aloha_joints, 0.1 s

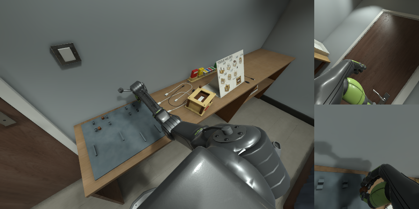R joints 39 13 -7 67 -8 -76 38, 632 -342 59, 1 0 -100, 80 -61 0, 9, tips 15 34 124, 24 57 126, 6 58 125, -10 41 57, -22 41 52. L joints -47 11 74 143 108 -25 31, 255 437 387, 90 -44 0, -42 -85 -33, 96, tips 15 12 123, 21 -106 124, 4 -106 125, -13 -107 122, -28 -104 102. Torso joints 422. Base. Head -40 45. Camera 83 -52 633, 54 -45 -71, -64 -77 0
[-0.828, 0.192, 1.293, 2.492, 1.883, -0.438, 0.550, 1.00, 0.015, 0.012, 0.123, 0.021, -0.106, 0.124, 0.004, -0.106, 0.125, -0.013, -0.107, 0.122, -0.028, -0.104, 0.102, 0.687, 0.232, -0.115, 1.170, -0.132, -1.321, 0.661, 0.09, 0.015, 0.034, 0.124, 0.024, 0.057, 0.126, 0.006, 0.058, 0.125, -0.010, 0.041, 0.057, -0.022, 0.041, 0.052, 0.422, 0.000, 0.000, 0.000, -0.699, 0.792]

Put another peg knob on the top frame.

[-0.828, 0.192, 1.294, 2.493, 1.883, -0.438, 0.549, 1.00, 0.015, 0.012, 0.123, 0.021, -0.106, 0.124, 0.004, -0.106, 0.125, -0.013, -0.107, 0.122, -0.028, -0.104, 0.102, 0.667, 0.246, -0.109, 1.222, -0.131, -1.337, 0.653, 0.00, 0.017, 0.051, 0.118, 0.022, 0.047, 0.123, 0.006, 0.052, 0.121, -0.011, 0.042, 0.056, -0.022, 0.042, 0.051, 0.422, 0.000, 0.000, 0.000, -0.697, 0.792]
